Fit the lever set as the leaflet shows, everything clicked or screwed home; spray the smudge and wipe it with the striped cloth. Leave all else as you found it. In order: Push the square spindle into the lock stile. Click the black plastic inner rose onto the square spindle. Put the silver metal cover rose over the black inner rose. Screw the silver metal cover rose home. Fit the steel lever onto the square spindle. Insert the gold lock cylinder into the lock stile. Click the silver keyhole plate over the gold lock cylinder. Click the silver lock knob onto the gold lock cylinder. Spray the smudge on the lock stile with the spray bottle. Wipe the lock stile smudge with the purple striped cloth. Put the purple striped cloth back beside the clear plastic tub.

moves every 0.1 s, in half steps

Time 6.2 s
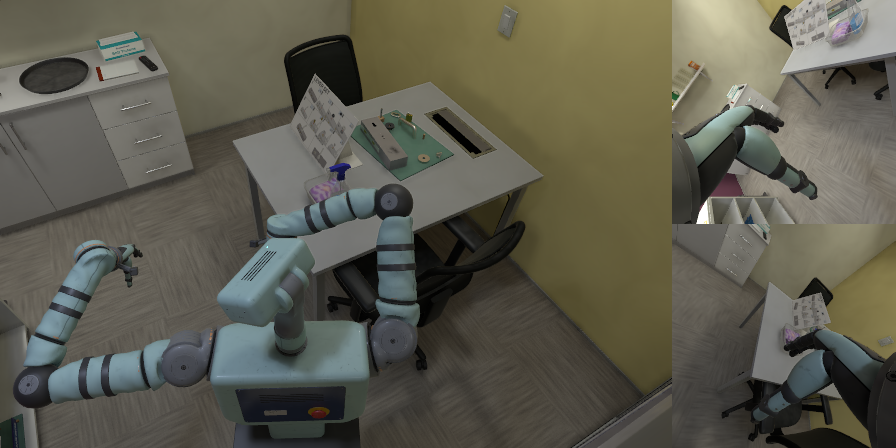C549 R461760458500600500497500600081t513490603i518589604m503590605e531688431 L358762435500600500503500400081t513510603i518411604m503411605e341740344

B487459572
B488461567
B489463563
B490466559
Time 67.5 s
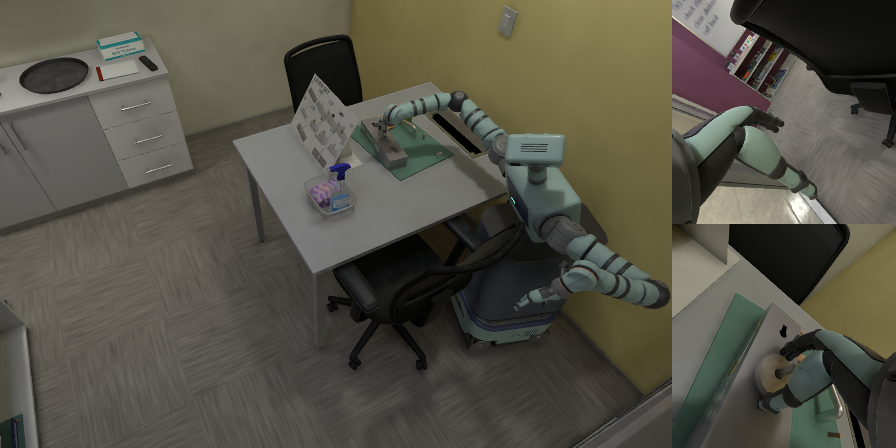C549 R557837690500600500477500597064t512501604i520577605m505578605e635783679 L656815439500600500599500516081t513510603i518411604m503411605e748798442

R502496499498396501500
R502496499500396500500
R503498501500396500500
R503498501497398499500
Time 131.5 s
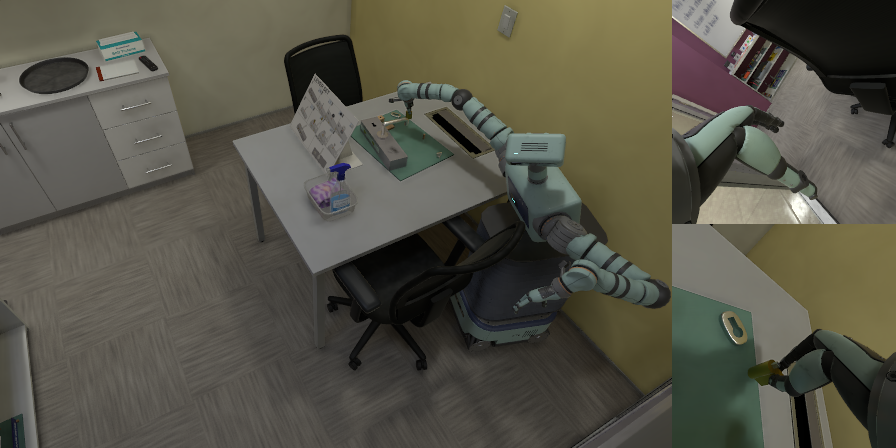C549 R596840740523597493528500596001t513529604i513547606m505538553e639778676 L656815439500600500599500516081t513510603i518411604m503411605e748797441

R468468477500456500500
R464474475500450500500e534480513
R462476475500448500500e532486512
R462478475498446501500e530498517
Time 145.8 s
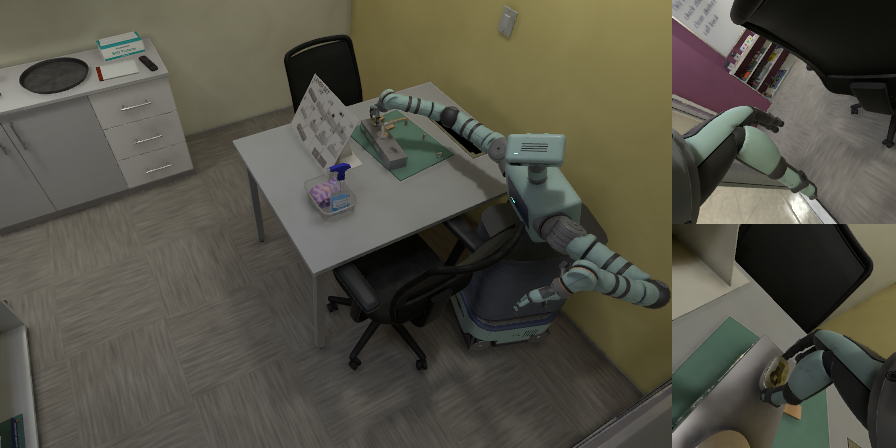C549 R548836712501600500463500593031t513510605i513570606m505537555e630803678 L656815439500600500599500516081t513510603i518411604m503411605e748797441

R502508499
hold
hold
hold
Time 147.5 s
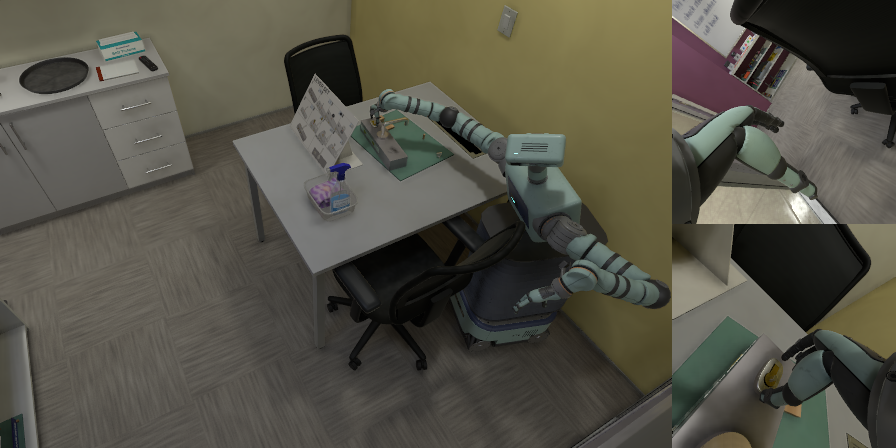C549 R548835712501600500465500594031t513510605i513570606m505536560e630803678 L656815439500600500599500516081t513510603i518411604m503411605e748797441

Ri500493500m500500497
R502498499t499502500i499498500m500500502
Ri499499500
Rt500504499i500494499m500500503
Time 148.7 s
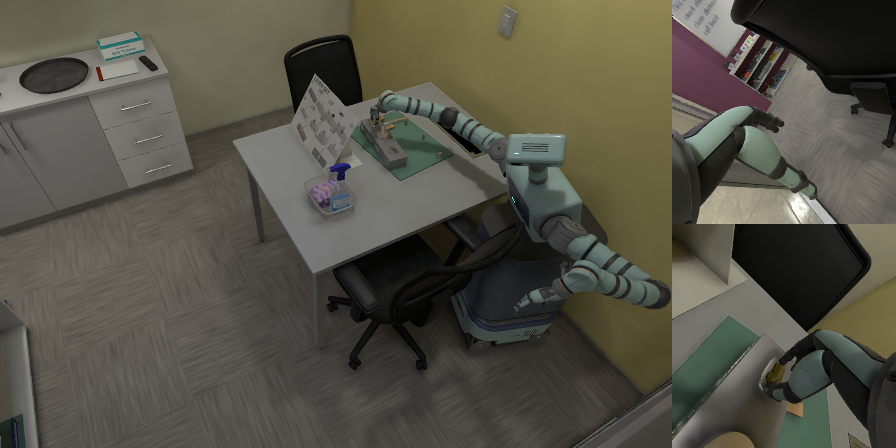C549 R548836712500600500465500594019t513517604i513562605m505536563e630804678 L656815439500600500599501516081t513510603i518411604m503411605e748797441

R503514501
hold
Ri500499500
R501512502
R501506502t500501501i500497500
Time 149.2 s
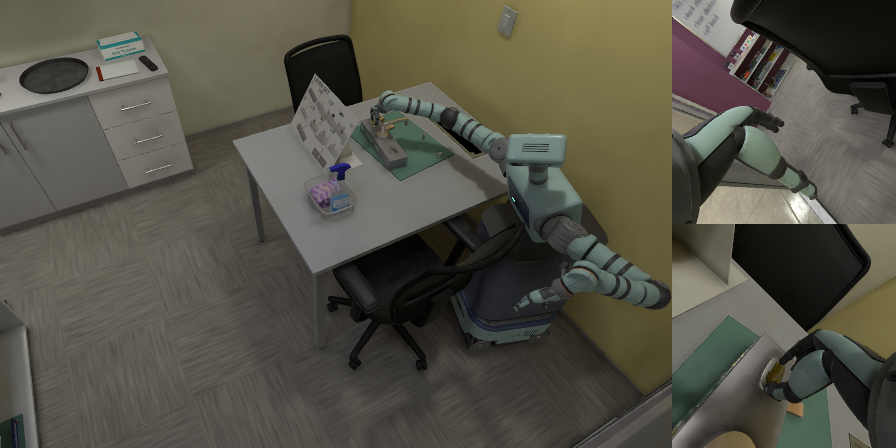C549 R549836712500600501465499594019t513518604i513563605m505536563e630804678 L656815439500600500599500516081t513510603i518411604m503411605e748797441

R501482502t500503500i500496500
R504450500
R515418493t500503500
R526404484501502497500t500507499i500494499m500500498
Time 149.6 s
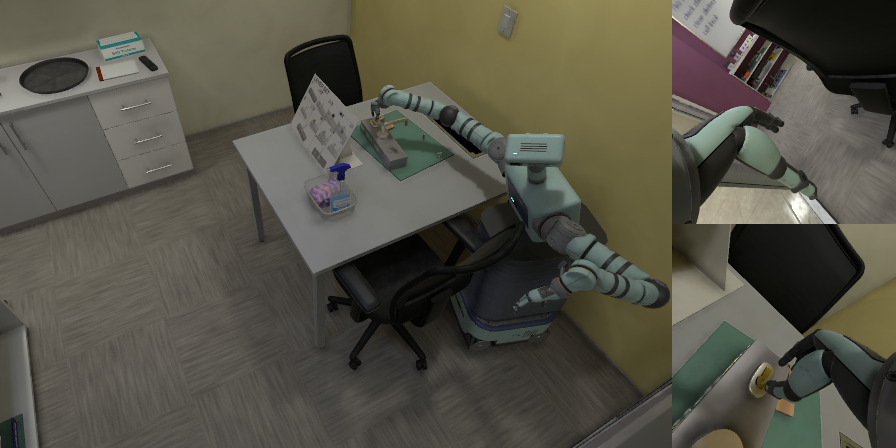C549 R549830712501600500465500594015t513520604i513559605m505536563e630801678 L656815439500600500599500516081t513510603i518411604m503411605e748797441

R545412473502502495500t499500500i500499500m500500499
R560430462503502492500t500504499i500495499m500500499
R572452456504504489500t500497501i500501501m500500501
R581468450503504488500
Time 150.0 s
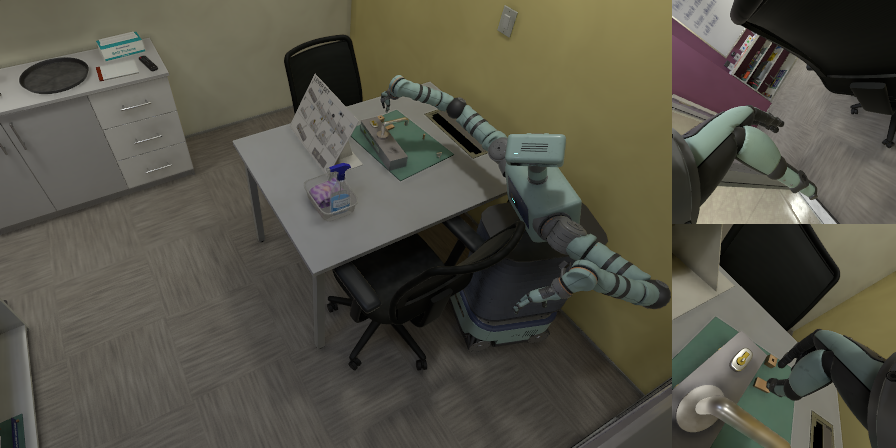C549 R561812704506600503467499595010t513524604i513555605m505536561e638793682 L656815439500600500599500516081t513510603i518411604m503411605e748797441

R584480448502504486500
R586490448502504486500t500499500
R588502447500504487500
R588510447500504487500
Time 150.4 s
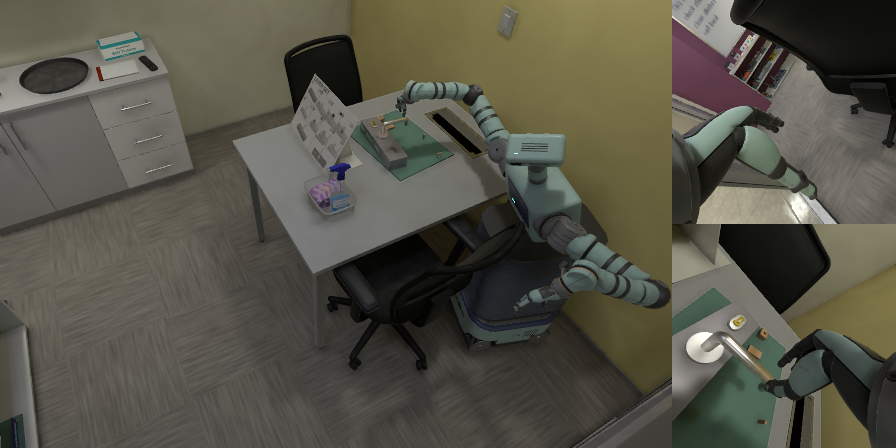C549 R580810692515599506470499595013t513521605i513557606m505536562e653777685 L656815439500600500599500516081t513510603i518411604m503411605e748797441

R586518448500504487500e551440488
R584524448500504487500
R582530449500504487500
R583534451500504487500
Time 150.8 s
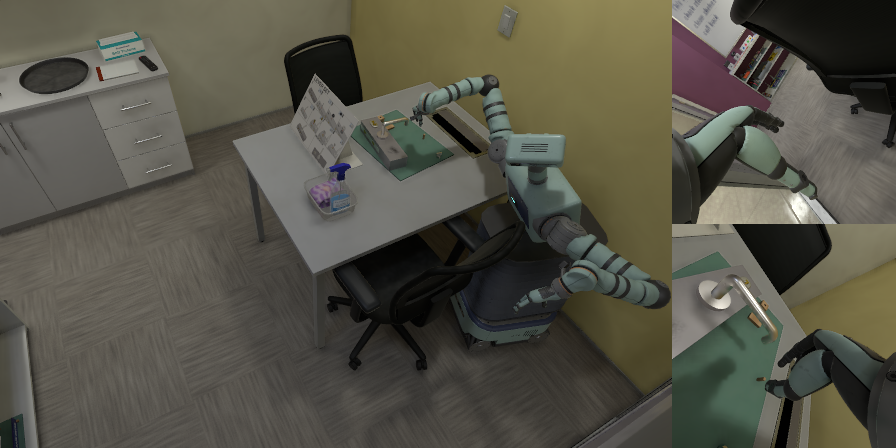C549 R598815680524597508472499596013t513521605i513557606m505536562e664764681 L656815439500600500599500516081t513510603i518411604m503411605e748797441

R580542453500504487500e522474486
R576548454501506488500e509484491
R569558458501504488500e499490494
R562564463499504489500e488500497
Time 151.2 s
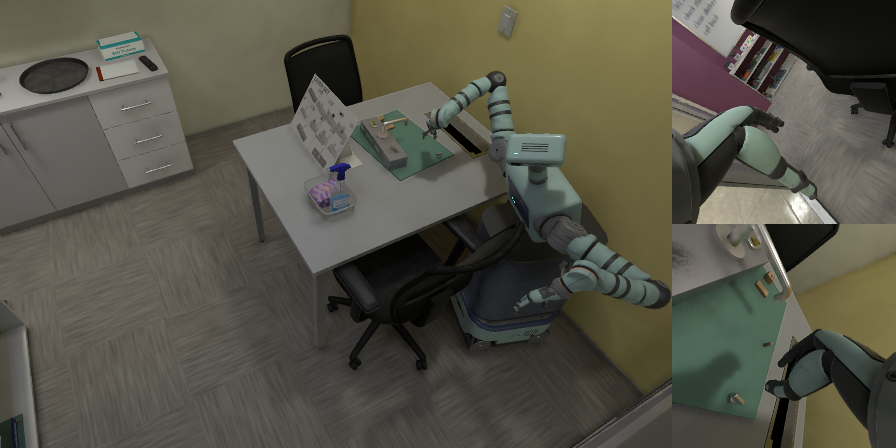C549 R615826670532594510474499597013t513521605i513557606m505536562e668759678 L656815439500600500599500516081t513510603i518411604m503411605e748797441

R547562472499504492500e480512505
R530554484500502496500e474520510
R518544492
R509532496499500498500
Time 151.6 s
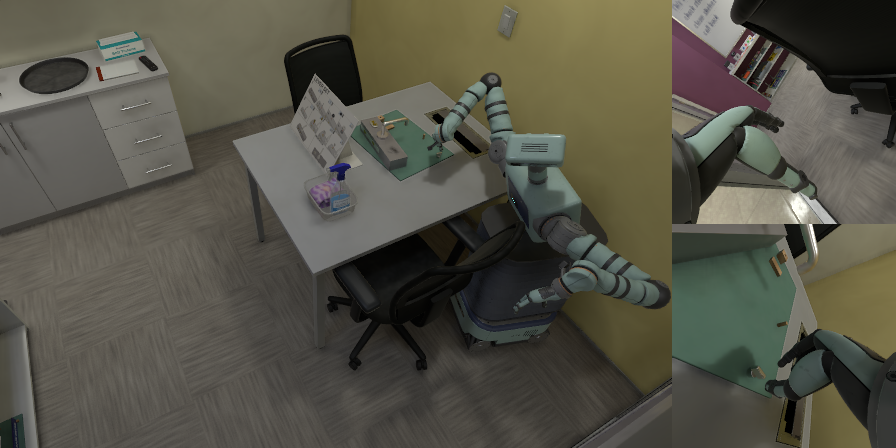C549 R622837666536593510476499597013t513521605i513557606m505536562e664762680 L656815439500600500599500516081t513510603i518411604m503411605e748797441

R505516498
R503504501
hold
hold
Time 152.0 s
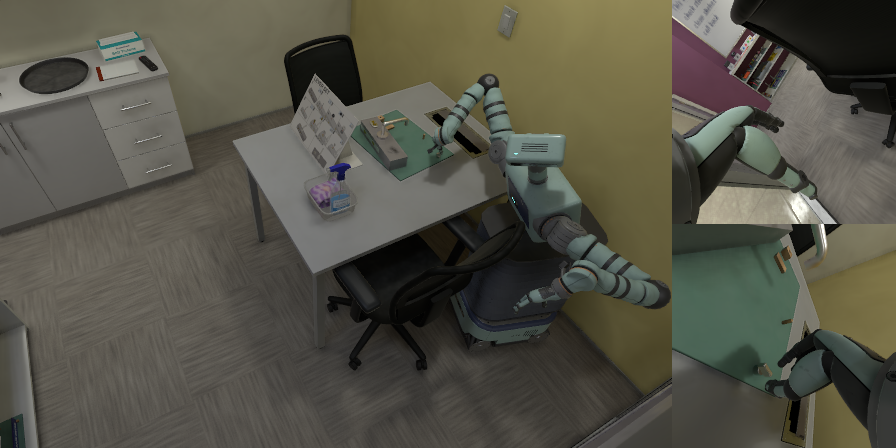C549 R622841665536593509476500597013t513521605i513557606m505536562e662763680 L656815439500600500599500516081t513510603i518411604m503411605e748797441

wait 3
R501498502
hold
hold
R502512514500498500500
R503526525500496500500
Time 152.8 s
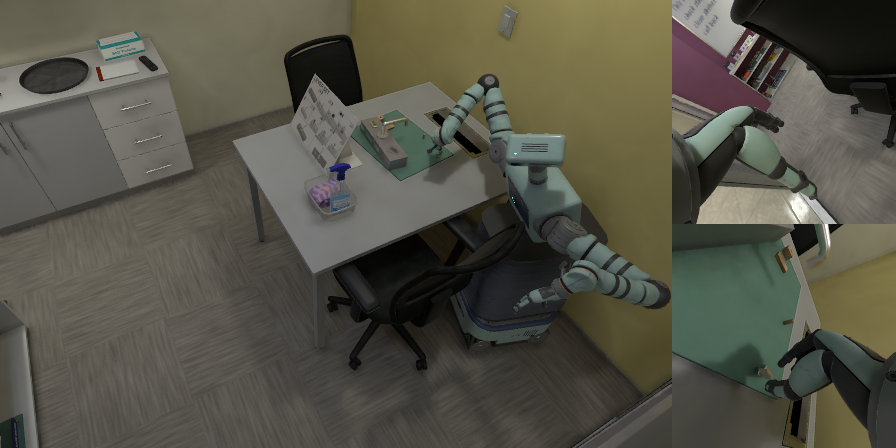C549 R622842667536593510475500597013t513521605i513557606m505536562e662764681 L656815439500600500599500516081t513510603i518411604m503411605e748797441

R505530522
R508526514498498501500
R508522507
R508516503
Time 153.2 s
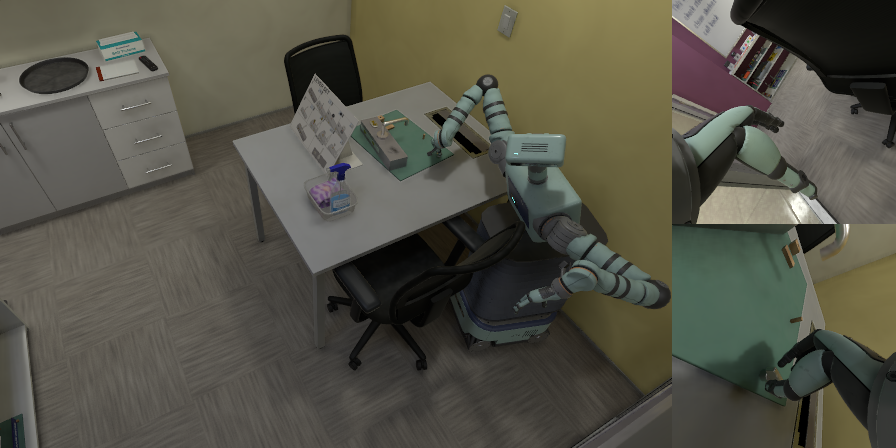C549 R623849670536593509474501596013t513521605i513557606m505536562e662765681 L656815439500600500599500516081t513510603i518411604m503411605e748797441

R505508502
hold
hold
R503496501t500503500i500496500
Rt500506500i500493500
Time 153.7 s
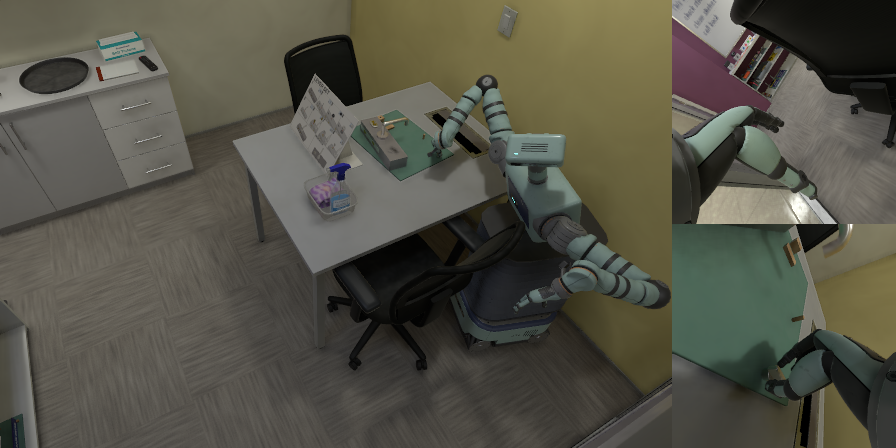C549 R624850670536593509473500596013t513521605i513557606m505536562e662765682 L656815439500600500599500516081t513510603i518411604m503411605e748797441

hold
Rt500505500i501493500
Rt500505500i501493500
Rt500505500i501493500
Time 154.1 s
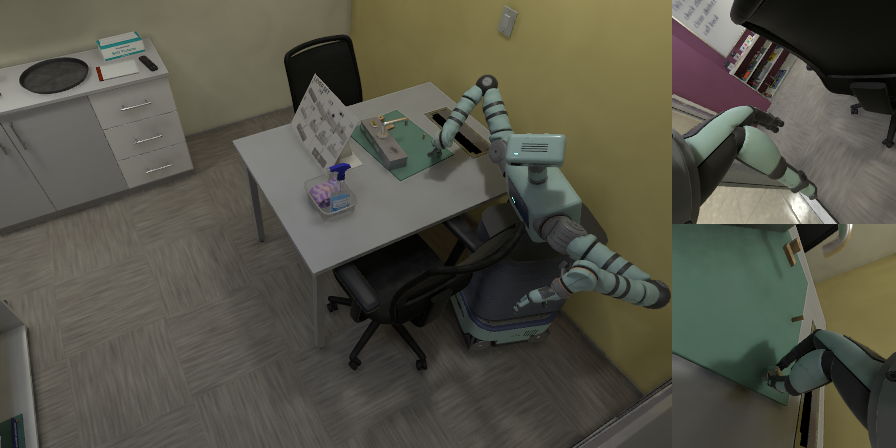C549 R624850670536593510473500596001t513528605i514548606m505536562e662765682 L656815439500600500599500516081t513510603i518411604m503411605e748797441

Rt500505500i501493499
Rt500502499i500496498
Rt501506498i501492497m500500499
Rm500500497
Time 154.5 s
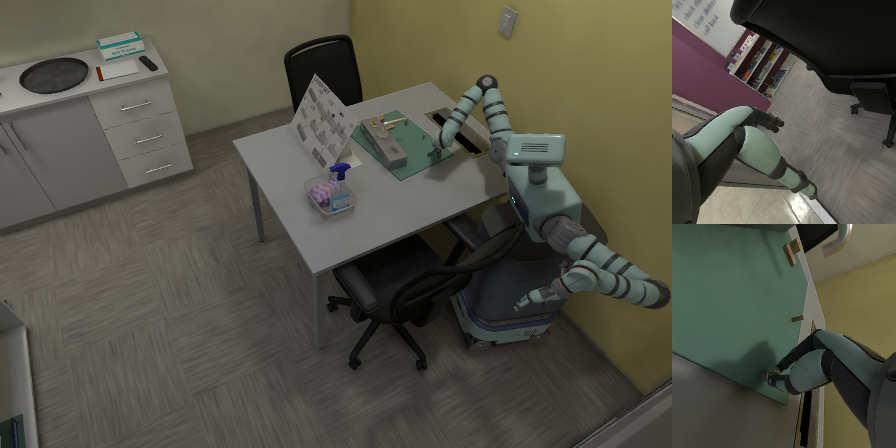C549 R624850670536593509473500596000t513529605i514545606m505536562e662765682 L656815439500600500599500516081t513510603i518411604m503411605e748797441

Rt501508498
Rt500507498m500500497
hold
Rm500500497
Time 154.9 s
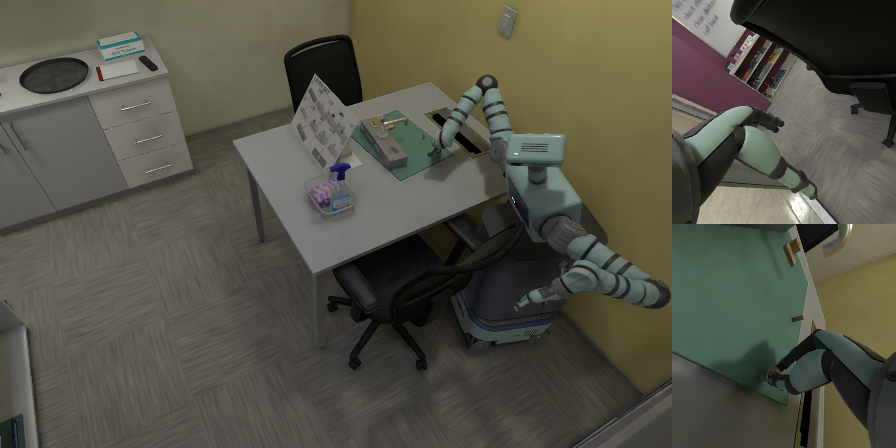C549 R624850670536593509473500596000t513529605i514546606m505536558e662765682 L656815439500600500599500516081t513510603i518411604m503411605e748797441

hold
R501492502
R501468502
R497440503500496500500e529472487
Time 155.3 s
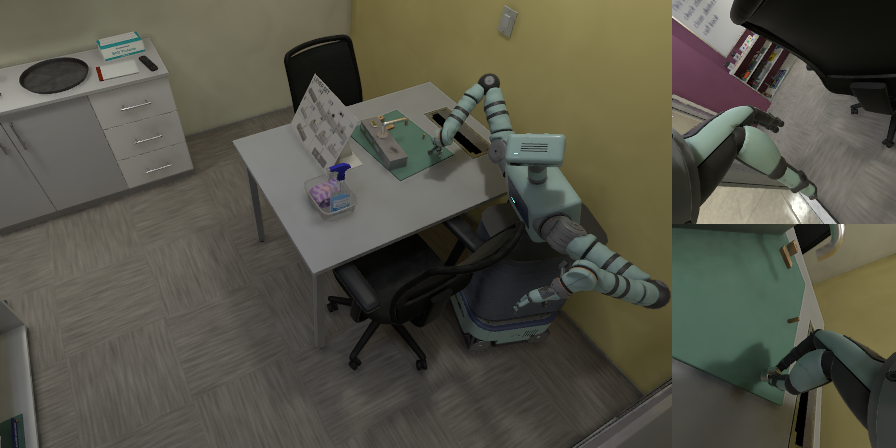C549 R624845670536593510473500596000t513529605i514546606m505536556e663763681 L656815439500600500599500516081t513510603i518411604m503411605e748797441

R488418508500490500500e542468485
R475410513500482500500e544472485
R460414523502472499500e536488492
R448422530502464499500e526504504
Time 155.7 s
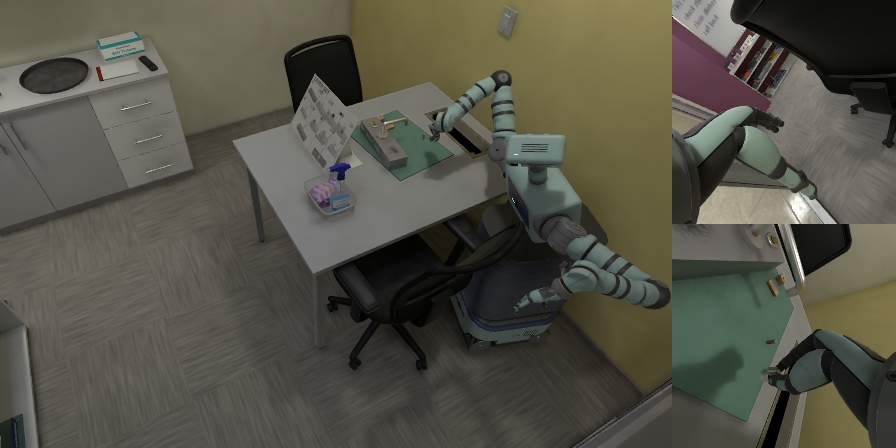C549 R616827674534593516457500590000t513529605i514546606m505536556e673757678 L656815439500600500599500516081t513510603i518411604m503411605e748798441

R439434534500458500500e516518515
R432444538500454500500
R428454539500450500500
R424462541501448502500
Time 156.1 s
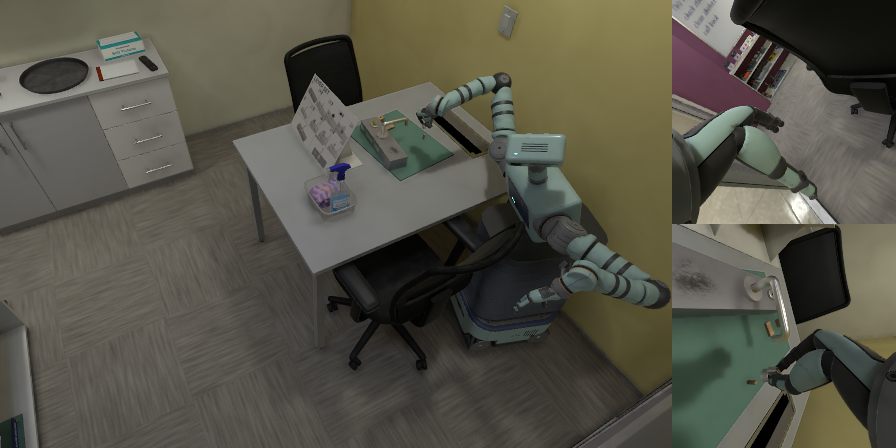C549 R600815683527593526428501569000t513529605i514546606m505536556e675762681 L656815439500600500599500516081t513510603i518411604m503411605e748797441

R422470542501448502500
R422476542501446502500
R422482542501446502500
R422490542501446502500
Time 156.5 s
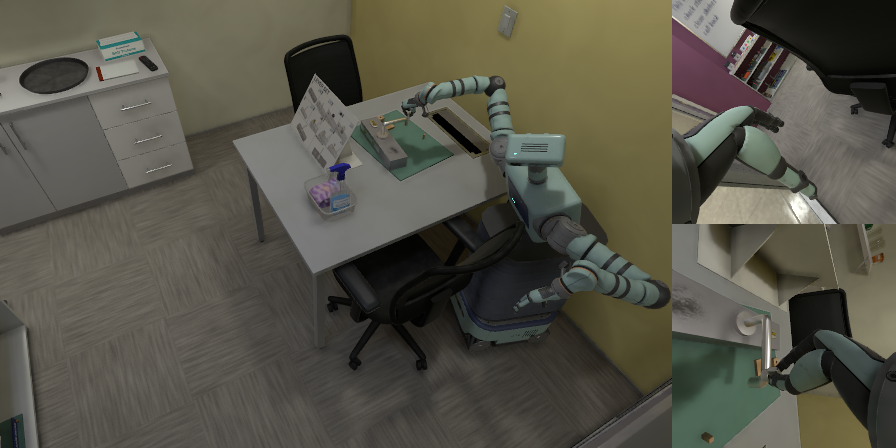C549 R582810693514593534406501535000t513529605i514546606m505536556e672768685 L656815439500600500599500516081t513510603i518411604m503411605e748797441

R422496542501446502500
R422502542501446502500
R422510542501446502500
R424520541501448502500
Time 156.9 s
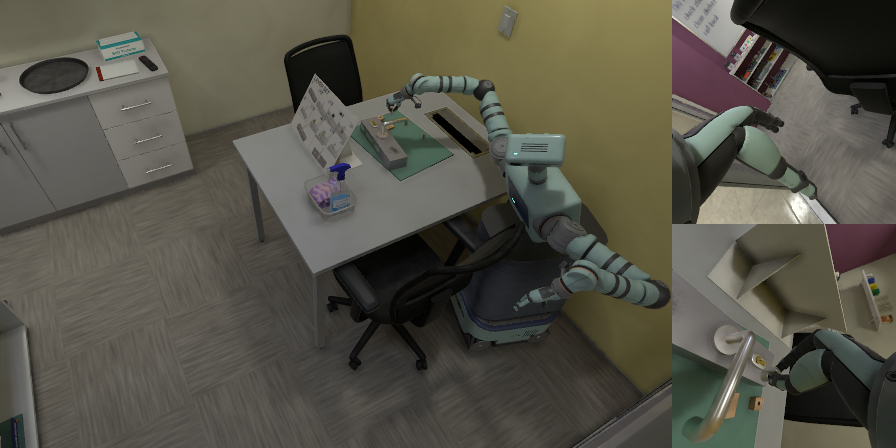C549 R564812702500593537400502495000t512529605i514546606m505536556e662774686 L656815439500600500599500516081t513510603i518411604m503411605e748797441

R428530539501452502500t502507498m500501499
R436540534501456502500
R453550526501466502500
R471554518501478502500
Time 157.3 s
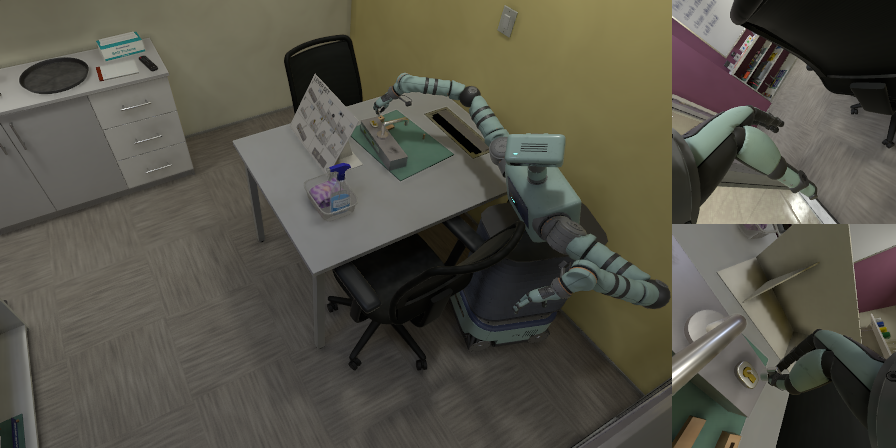C549 R551822709489593535406501466000t513529605i514546606m505537556e649781685 L656815439500600500599500516081t513510603i518411604m503411605e748798441

R486548508501490502500
R496536502501496502500
R500518500
hold
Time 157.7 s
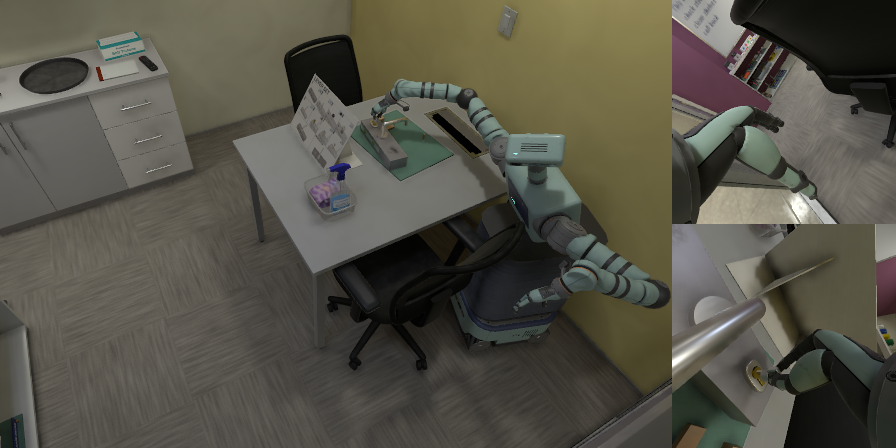C549 R550828710487593535407500463000t513529605i514546606m505537555e646784685 L656815439500600500599500516081t513510603i518411604m503411605e748798441

hold
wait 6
R504496498
hold
hold
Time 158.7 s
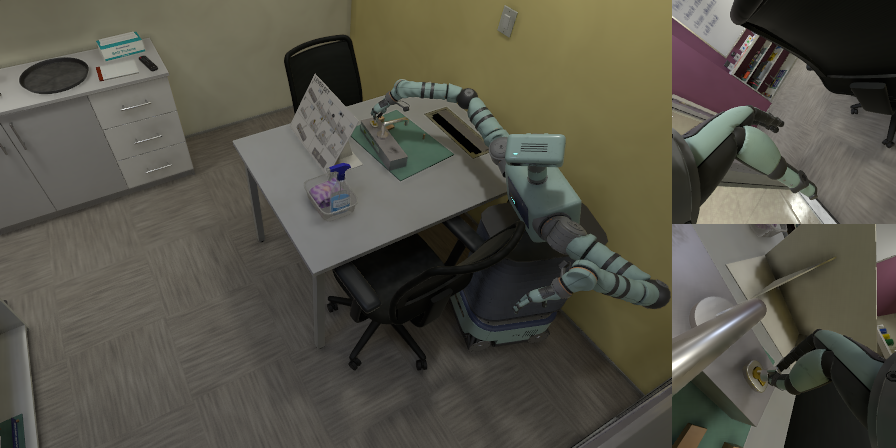C549 R550829710487593535407500463000t513529605i514546606m505537555e646784685 L656815439500600500599500516081t513510603i518411604m503411605e748797441

R498500496
R496504495
R499506498501500502500
R502504499
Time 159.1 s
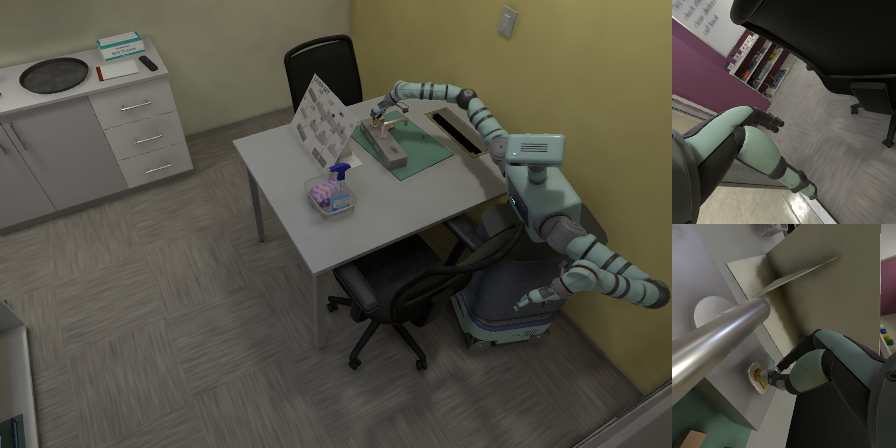C549 R549830709486593535407500463000t513529605i514546606m505537555e646784685 L656815439500600500599500516081t513510603i518411604m503411605e748797441

R502500499
R502498499
hold
hold
R503498501
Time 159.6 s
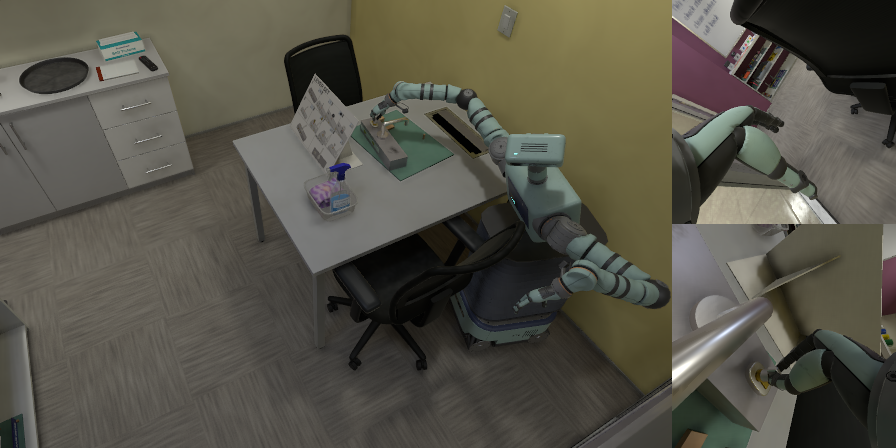C549 R549831709486593535407500463000t513529605i514546606m505537555e646784685 L656815439500600500599500516081t513510603i518411604m503411605e748797441

R503502501t500505499i500495499
Rt500502500i500498500
R502500499t500499500i500500499
R502496499497502497500t500498500i500501500
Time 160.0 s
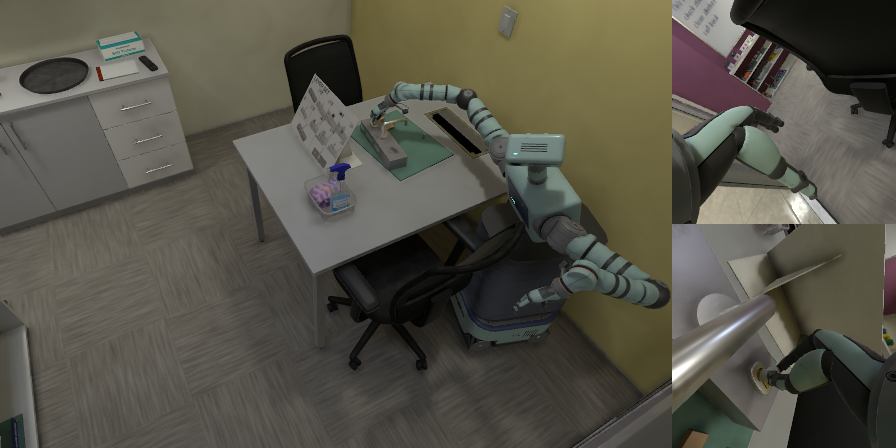C549 R549831710486593535407500463000t513529605i513547606m505537555e646785685 L656815439500600500599500516081t513510603i518411604m503411605e748797441

R503494501491504495500t500498499i500502499
R501494502482506495500t500498500i500504500
R500494504477508493500t500497499i499509500
R500494504474510492500t500497500i499510500
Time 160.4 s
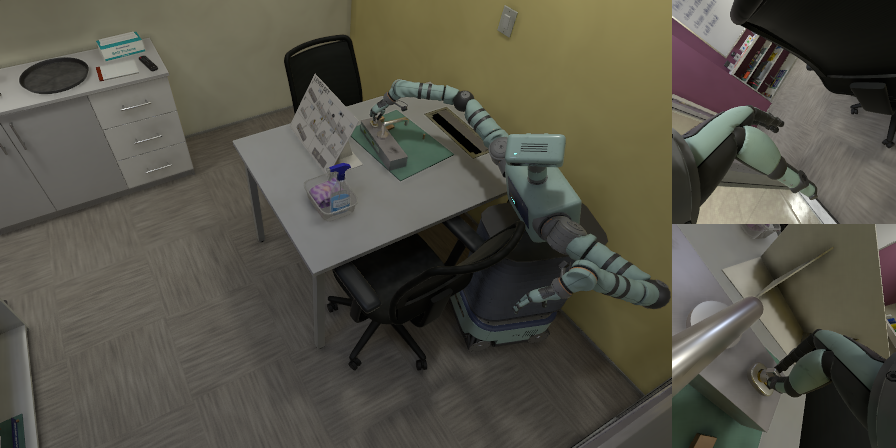C549 R549831710492597524405500467004t513525605i514547607m505537555e642787684 L656815439500600500599500516081t513510603i518411604m503411605e748797441

R502496504476508491500t500499500i499507499m500500501
R503496501487504495500t500501500i500502499m500499503
Rt500502500m500499504
Rt500502500m500500504
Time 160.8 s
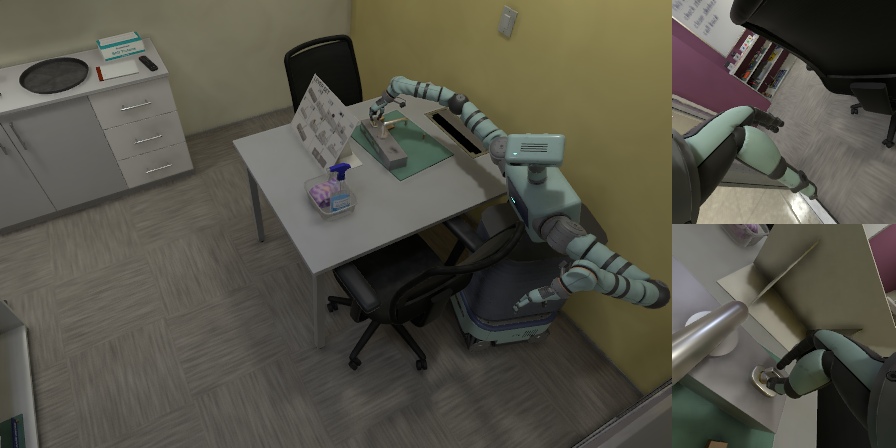C549 R549831710496599513404500471008t513525605i513553606m505537557e638789682 L656815439500600500599500516081t513510603i518411604m503411605e748798441

Rm500500504
Rt500503500i500497500m500500503
R502500499t500505500i500495500
R502502499t500505500i500495500
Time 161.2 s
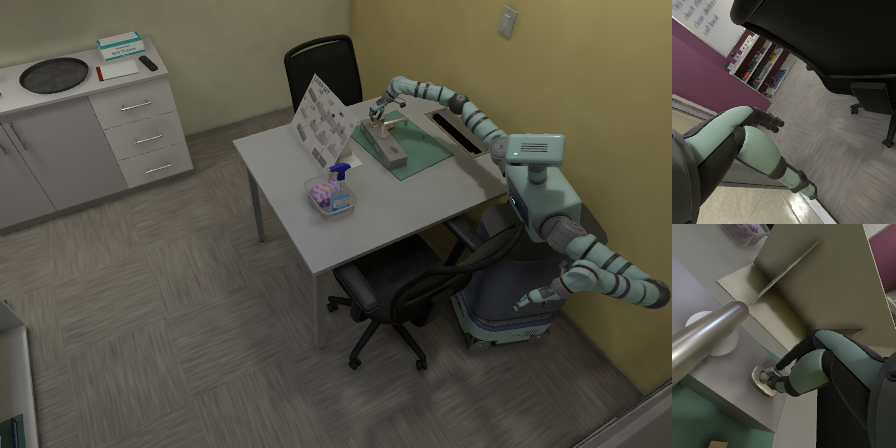C549 R549831710496599513404500471003t513528605i513551606m505536562e638789682 L656815439500600500599500516081t513510603i518411604m503411605e748797441

Rt500505500i501494500
Rt500505500i501494500
Rt500506498i501494498
Rt502516493i503484492m500500498
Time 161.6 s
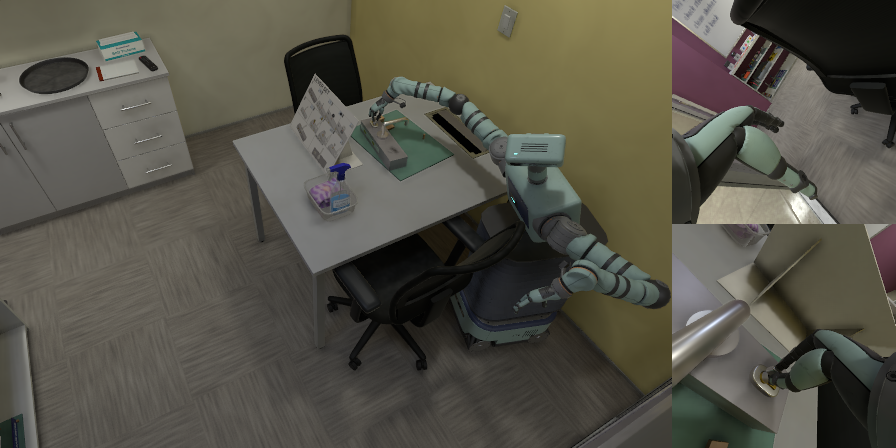C549 R549832710496599513404500471000t513530605i514547606m505536562e638789682 L656815439500600500599500516081t513510603i518411604m503411605e748797441

R502502499t503526487i505475486m500500497
R502504499t504528485i505474484
R504506498t504528486i504474485m500500497
R502508499m500500497
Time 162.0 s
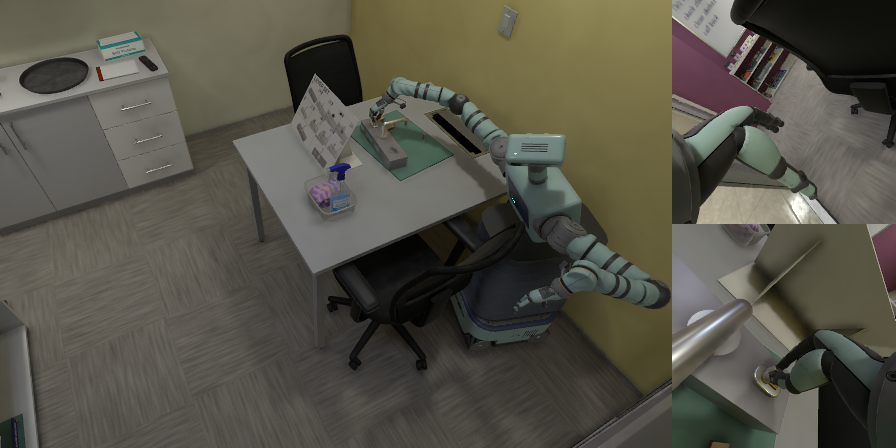C549 R549832710496599513404500471000t512532604i514546605m505537559e638789682 L656815439500600500599500516081t513510603i518411604m503411605e748797441

R501510502
R501512502m500500497
hold
hold
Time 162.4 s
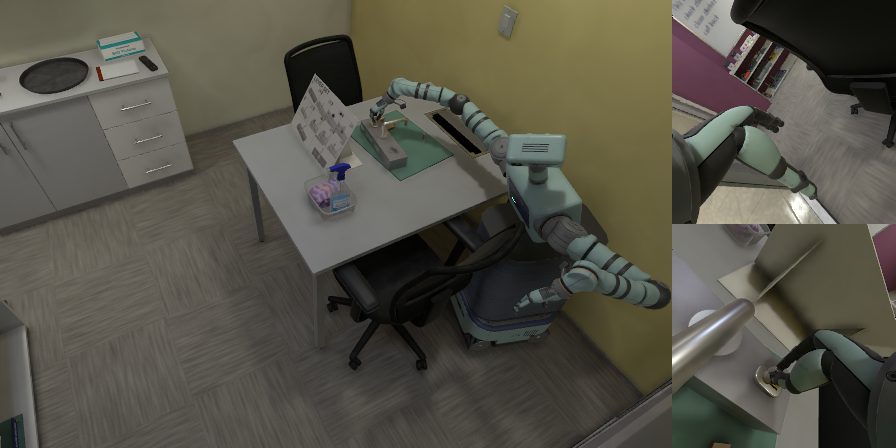C549 R549833710496599513404500471000t511532604i514546605m506537556e638790682 L656815439500600500599500516081t513510603i518411604m503411605e748797441

R501504502t506528486m500500498
R501498502
R501494502
R501492502
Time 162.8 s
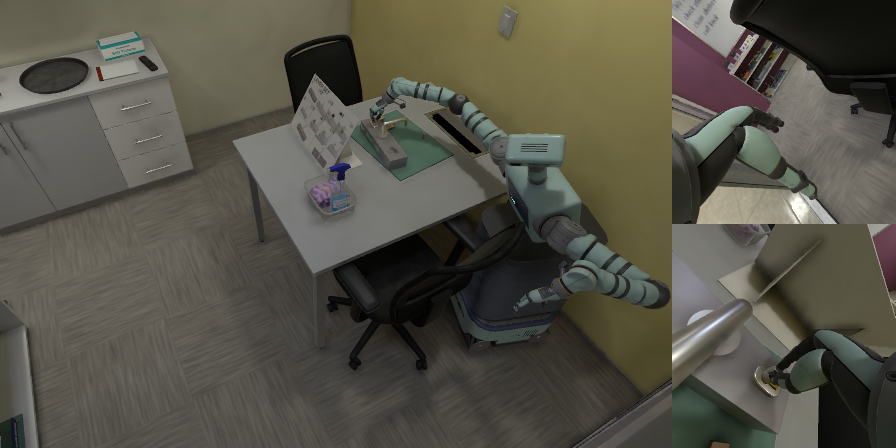C549 R549832710496599513404500471000t512532604i514546605m506537554e638789682 L656815439500600500599500516081t513510603i518411604m503411605e748797441

R503494501t506528486m500501499
R504496498t505522490i504480490
Rt501508498i501493498
Rt500499500i500501500m500499501
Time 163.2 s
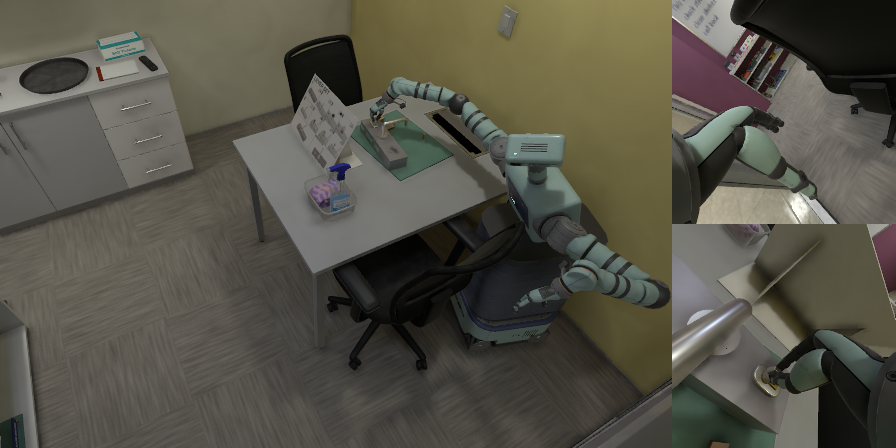C549 R549832710496599513404500471000t512531604i514546605m506538553e638789682 L656815439500600500599500516081t513510603i518411604m503411605e748798441

Rt500499500i500501500
R502496499t500498499i500501499
Rt500498500i500502500
Rt500497500i499503500
